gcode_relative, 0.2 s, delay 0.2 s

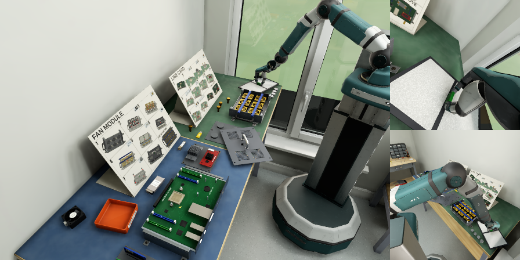R -10 -611 26, -1 1 -100, -13 -99 0, 13, tips 15 26 124, 16 64 126, 7 45 63. Base. Camera 1393 148 832, -57 -54 -62, -69 72 0

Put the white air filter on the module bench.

G91 G1 X0.2 Y-0.1 Z-3.4 A0.0 B0.0 C0.0 S0.0
